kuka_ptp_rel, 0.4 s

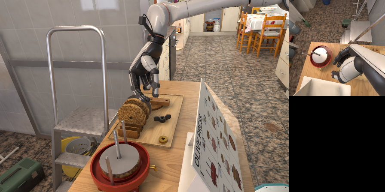R joints -6 41 61 2 82 -5, 728 228 234, -46 52 -72, 84 -1 -55, 25, tips 21 43 176, 34 90 178, 9 90 178, -14 57 94, -31 56 85. Torso joints 557. Base. Camera 481 781 555, 39 -79 -47, -91 -40 -7

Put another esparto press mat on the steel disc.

PTP_REL {A1 0.78, A2 0.85, A3 -2.68, A4 3.80, A5 -0.48, A6 -31.50}
GRIP(25.2)
